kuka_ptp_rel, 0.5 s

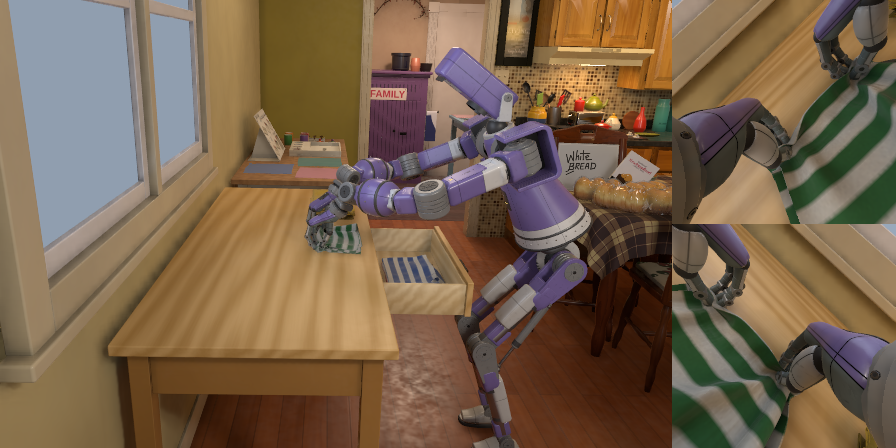R joints 89 28 -63 71 47 -55 23, 675 -118 816, 3 1 -100, 95 30 3, 2, tips 16 42 122, 21 59 125, 4 60 125, -13 56 122. L joints 97 22 -78 68 48 -52 35, 672 48 814, 2 -1 -100, -95 31 -2, 3, tips 16 -43 122, 21 -60 125, 4 -63 125, -12 -58 122. Torso joints 389. Base. Camera 667 1825 1450, -3 -95 -30, -100 2 2

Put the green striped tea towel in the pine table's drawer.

R: PTP_REL {A1 1.76, A2 1.69, A3 0.85, A4 4.07, A5 1.05, A6 -4.51, A7 0.72}
R: GRIP(0.0)
R: SET_thumb({thumb_x -0.2, thumb_y 1.2, thumb_z -0.9})
R: SET_index({index_x 0.6, index_y -0.9, index_z -0.1})
R: SET_ring({ring_x -0.1, ring_y -1.4, ring_z 0.0})
L: PTP_REL {A1 1.76, A2 1.83, A3 1.13, A4 4.43, A5 0.68, A6 -3.70, A7 0.88}
L: GRIP(0.0)
L: SET_thumb({thumb_x 0.0, thumb_y -1.6, thumb_z -0.4})
L: SET_index({index_x 0.0, index_y -0.1, index_z -1.0})
L: SET_middle({middle_x 0.5, middle_y 1.6, middle_z -0.6})
L: SET_ring({ring_x -0.1, ring_y 1.9, ring_z -0.3})
